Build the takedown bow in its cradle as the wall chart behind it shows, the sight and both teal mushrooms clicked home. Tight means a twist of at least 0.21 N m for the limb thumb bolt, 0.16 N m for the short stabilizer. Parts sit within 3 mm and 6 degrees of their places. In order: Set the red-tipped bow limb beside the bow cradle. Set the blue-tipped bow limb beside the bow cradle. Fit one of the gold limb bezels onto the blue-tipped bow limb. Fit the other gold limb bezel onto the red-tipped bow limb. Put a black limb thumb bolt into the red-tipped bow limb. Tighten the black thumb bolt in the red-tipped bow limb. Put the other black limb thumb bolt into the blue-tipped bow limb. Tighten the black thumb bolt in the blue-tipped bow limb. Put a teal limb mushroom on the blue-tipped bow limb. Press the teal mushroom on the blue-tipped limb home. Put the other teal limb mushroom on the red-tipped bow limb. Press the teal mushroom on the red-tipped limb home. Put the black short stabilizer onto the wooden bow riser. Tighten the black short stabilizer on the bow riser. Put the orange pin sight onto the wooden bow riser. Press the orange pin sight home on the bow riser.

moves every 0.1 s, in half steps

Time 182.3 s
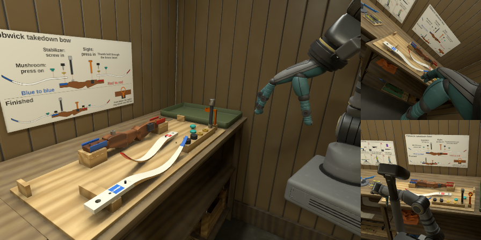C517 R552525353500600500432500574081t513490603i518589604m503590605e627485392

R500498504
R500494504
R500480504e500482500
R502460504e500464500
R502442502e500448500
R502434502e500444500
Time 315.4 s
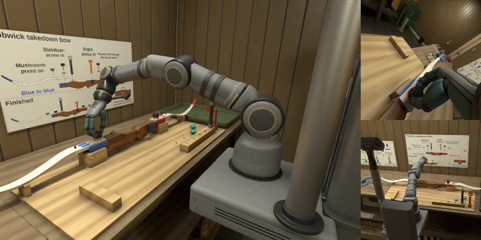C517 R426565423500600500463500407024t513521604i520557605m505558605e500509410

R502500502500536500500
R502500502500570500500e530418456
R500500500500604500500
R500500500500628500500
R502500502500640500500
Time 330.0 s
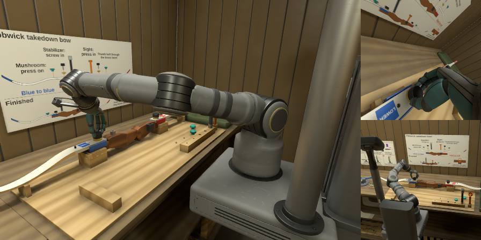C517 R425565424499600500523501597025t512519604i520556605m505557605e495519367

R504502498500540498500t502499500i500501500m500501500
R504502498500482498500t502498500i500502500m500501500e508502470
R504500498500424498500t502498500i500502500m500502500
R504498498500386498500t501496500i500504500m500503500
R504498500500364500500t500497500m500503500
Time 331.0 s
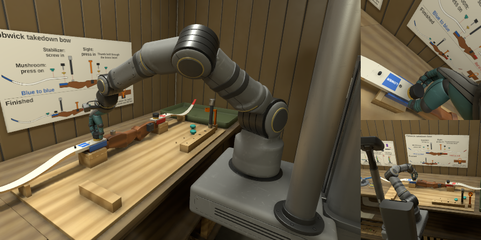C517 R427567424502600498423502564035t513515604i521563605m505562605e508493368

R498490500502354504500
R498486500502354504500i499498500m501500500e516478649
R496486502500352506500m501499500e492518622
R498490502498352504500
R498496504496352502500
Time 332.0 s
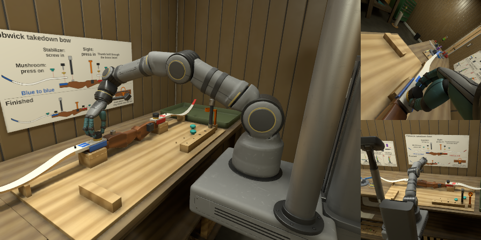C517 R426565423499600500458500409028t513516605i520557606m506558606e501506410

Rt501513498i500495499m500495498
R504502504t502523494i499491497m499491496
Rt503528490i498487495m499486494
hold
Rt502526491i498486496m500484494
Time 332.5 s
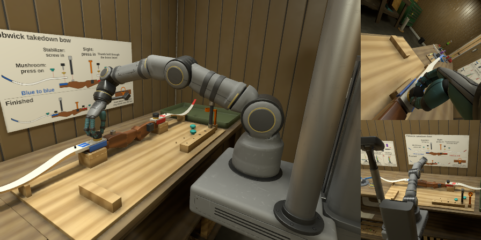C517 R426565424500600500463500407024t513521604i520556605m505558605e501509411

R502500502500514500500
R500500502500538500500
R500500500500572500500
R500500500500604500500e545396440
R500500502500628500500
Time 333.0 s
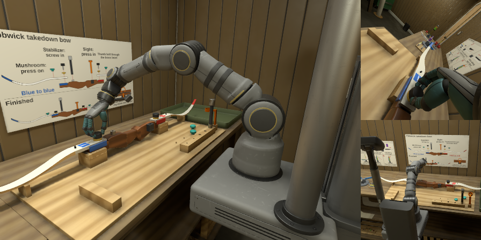C517 R426565423500600500430500429024t513520604i520555605m505557605e505498407

R502500502500640500500
R502502502500644500500
R504502504500646500500
R504504504500646498500e509486372
R506506504500646498500
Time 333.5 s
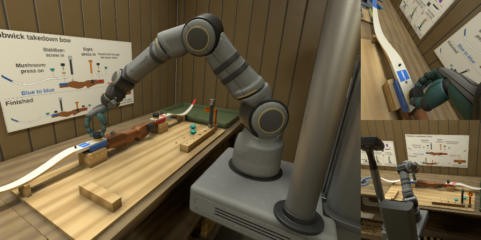C517 R426565423501600499402501521024t513520604i520556606m505558606e513484389

R504504504502644500500
R502502504504644500500
R502500502504644500500
R502500502504646498500
R502500500504646498500
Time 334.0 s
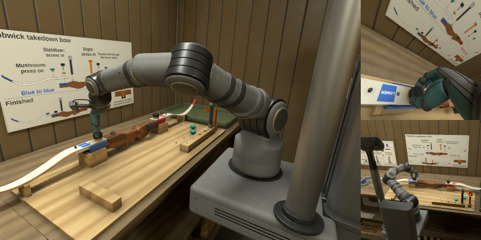C517 R426565424499600498464502593024t514520604i521556606m505557606e504504359

R500500500504648496500
R502502500502636498500t501514496i499493498m500492497
R502502500502616498500t501500500i501500500m500499500
R504502500t501499500i500501500m500501500
R504502500500512500500t501498500i500502500m500501500
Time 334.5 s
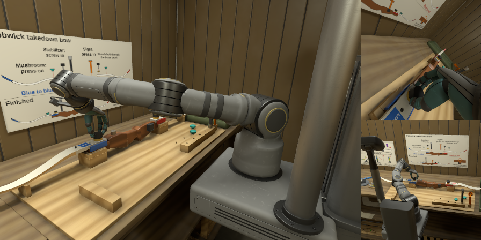C517 R426565424500600500542500591027t513519605i521557606m506560606e493522375

R504500500498452500500t501498500i499502500m500501500e522482429
R502498498498402500500t501498500i499503500m500502500
R502498500500372500500t500497500i499505499m500504499
R504498502502358500500t499498500
R506500502502354500500t499499500i500502500
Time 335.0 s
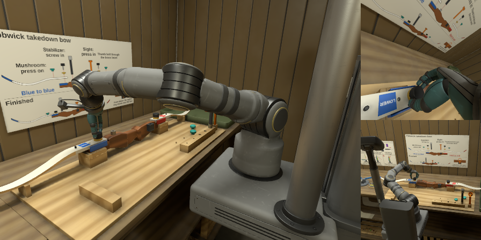C517 R425565424500600499473501596035t513516604i520563605m506564605e500513359

R508502504502354500500t499500500m500499500
R506504502500356502500i500499500
R504502500500356502500t500501500e554374659
R500496500502354502500
R498488500502354504500
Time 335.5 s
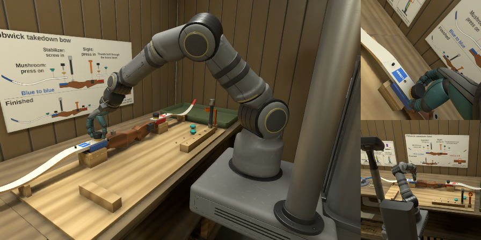C517 R427567423503600499404503529034t513516604i520563605m506563605e511487379

R496486502500352506500
R498488502498352506500e480532613
R498492502498352504500
R500498502498352502500
R502500504498364500500t500505500i500496500m500495500
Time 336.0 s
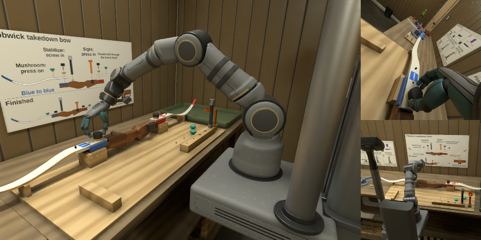C517 R426565423500600501425501434034t514516605i520562605m506562605e508492402

R504502506496384500500t499500500
R506502504496416498500i500496500m500495500
R506504502498452498500i500496500m500495500
Ri500496500m500495500
Rt500502500i500501500m500499500
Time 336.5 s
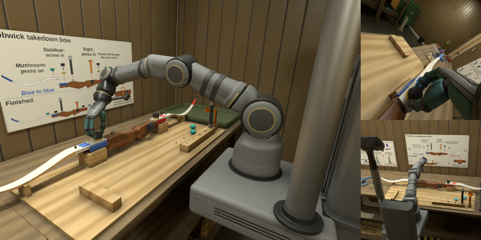C517 R426565423499600500462500407028t513516605i520557605m506556606e501508411

Rt501512498i499497499m500495498
Rt502522495i499492498m499491496
R504500502500504498500t502527491i498487496m499487494
R504500502500524498500t502525492m499486494
R502500502500552500500t502526491i498486496m500485494
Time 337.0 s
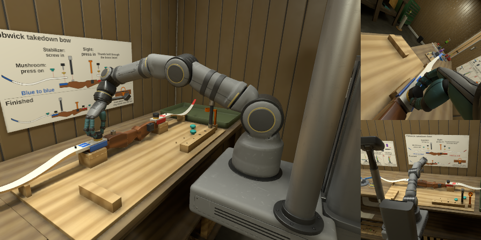C517 R426566423500600500457500410024t512519604i520556605m504556605e501507411

R502500500500588500500t502523493i499488497m500486495
R502500500500618500500t502518495i499490498m500489496e552394435
R502500500500636500500
R502500502500644500500t502520494m500489496
R504502502500646500500t503523493i498490497m500487495
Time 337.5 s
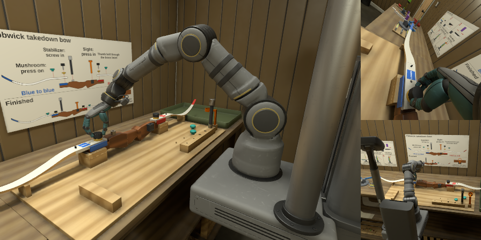C517 R426566423500600500404500471024t511519604i520556605m505556605e510489399

R504504502500646498500t504526492i498488496m500486494
R504504502500646498500t504526491m500485494e494504357
R504504502500646500500i498487496
R502502500502644500500i498486495
R500500500504644500500
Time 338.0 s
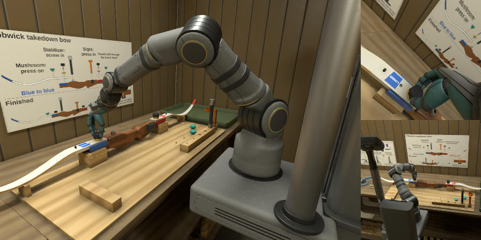C517 R426566424501600498424502565024t513520604i521557605m506557605e510490372

R500498498504646500500
R498498498504646500500e439654447
R500500498504648500500
R498500498502642498500t503520494i498490497m499488495
R500500498502626498500t502507499i499497499m500496499
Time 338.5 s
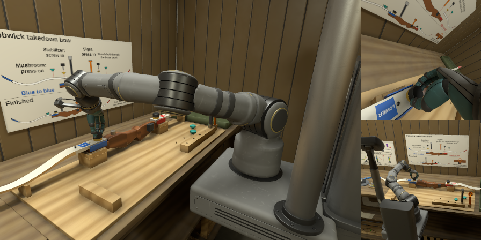C517 R426566424499600499514501599025t511519604i521556605m506556605e498517362

R502500498502598498500t501500500i500501500m500501500
R504500498502540498500t501499500i500502500m500501500
R504500500500482498500t501498500i500502500m500501500
R502500500498424498500t501498500i500502500m500502500e537466404
R502500500498386500500t501496500i500504500m500504500
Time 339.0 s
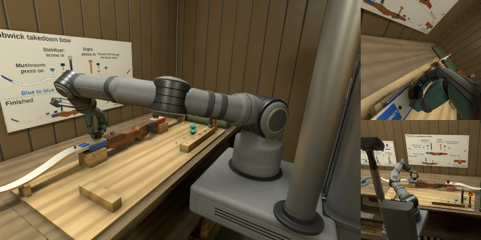C517 R425566424500600499521501598031t512516604i521560605m506560606e494521369

R504498500500364500500i500503500
R506500502502356500500i500501500
R506502502502354500500t500501500
R506504502502356500500
R504504502502356500500i499501500e555362639
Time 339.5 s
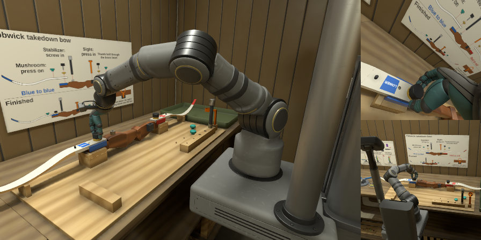C517 R426567424501600498430502572035t512515604i521562605m506563606e506498363

R502498500502354502500t500502500
R498492500502354504500
R496486500500352504500i500498500e518478651
R496484502500352506500m500499499e492518622
R498490502498352504500
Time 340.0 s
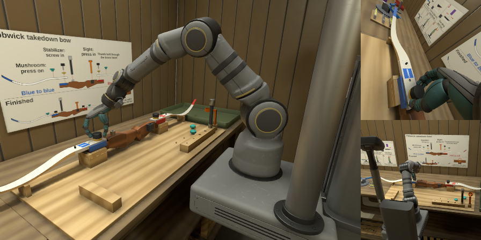C517 R426566423501600501402502479033t512516604i520562605m506563605e512485393

R500496504496354504500
R502498504496356502500t500502500i500498500m499497500
R504500506496374500500t500505500i500495500m500495500
R506502506498398500500t501500500
R506502504498436498500t500499500i500495500m500495500
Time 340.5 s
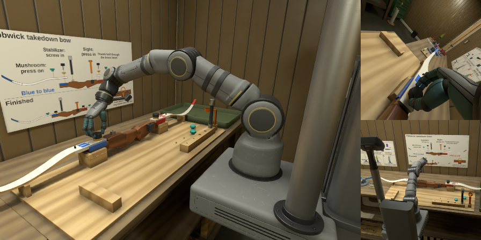C517 R426565423499600500454500411029t514517605i520558605m506558605e503503409

R506502502500466498500i500495500m499500500
R504502502t500506499i500498499m500498499
Rt501517497i499494498m500493498
R504502504t502525493i498489497m500488496
Rt502526491i498487496m499487495
